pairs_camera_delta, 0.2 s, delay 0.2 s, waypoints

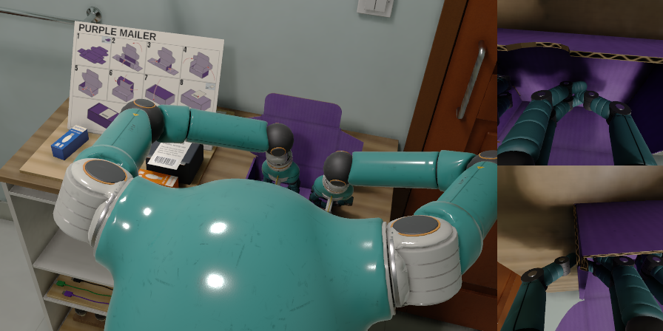R 198 90 1407, 3 36 93, -97 -21 11, 0, tips 0 -11 142, 12 7 143, -12 7 144. L 87 72 1439, 10 55 83, -97 -14 21, 0, tips 0 0 141, 12 1 141, -12 1 144. Base. Camera 995, 4 -76 -64

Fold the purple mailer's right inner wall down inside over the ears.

R: position x=+3 y=+4 z=+1 rotation rx=+3.4 ry=+1.2 rz=-0.4 grip=-1 thumb thumb_x=+0 thumb_y=+22 thumb_z=-13 index index_x=+0 index_y=-16 index_z=-7 middle middle_x=+0 middle_y=-20 middle_z=-11 | L: position x=-4 y=+6 z=+4 rotation rx=-0.2 ry=-0.4 rz=+0.0 thumb thumb_x=+0 thumb_y=-12 thumb_z=-7 index index_x=+0 index_y=+6 index_z=-1 middle middle_x=+0 middle_y=+10 middle_z=-6 | base forward=+0 left=+0 turn_left=+0.0
